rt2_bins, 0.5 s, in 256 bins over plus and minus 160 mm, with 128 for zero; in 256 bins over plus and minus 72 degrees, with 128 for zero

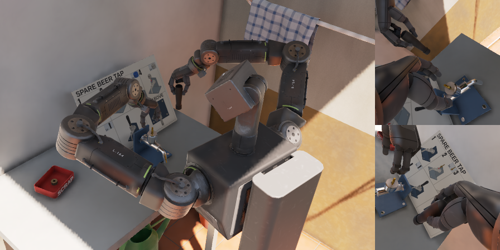R 523 -164 250, 0 0 -100, 80 61 0, 19, tips 13 23 104, 21 56 106, 4 55 105, -9 36 47, -19 35 43. L 489 -4 200, 0 0 -100, -19 98 0, 47, tips 14 -9 105, 20 -69 106, 5 -69 105, -8 -35 50, -19 -35 45. Base. Camera -521 727 1130, 59 -54 -60, -63 -77 6

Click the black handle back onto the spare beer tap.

0 116 207 135 128 128 128 240 128 128 128 128 128 128 128 128 128 128 128 128 128 128 128 97 183 124 128 128 128 104 127 127 128 128 128 128 128 128 128 128 128 130 129 129 130 128 128 128
